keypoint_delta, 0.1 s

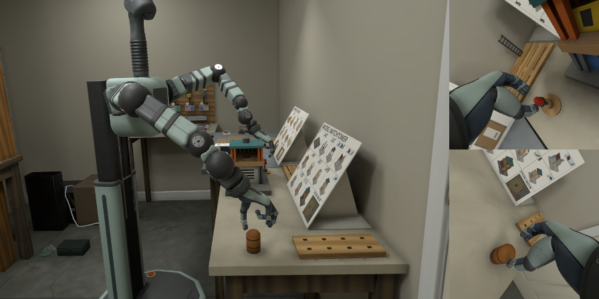R 73 389 831, 0 100 2, 97 -1 25, 52, tips 12 7 105, 20 72 105, 5 71 105, -9 34 55. L 179 377 1561, 0 100 0, -95 0 30, 32, tips 13 -17 104, 20 -62 105, 5 -62 105, -8 -34 56. Base. Camera 1267, -1 22 98, 100 4 0

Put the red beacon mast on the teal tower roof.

R501500502t500500500i500500500m500501500r500500500 L500501501505499499496499502t500500500i500501500m500500500r500500500
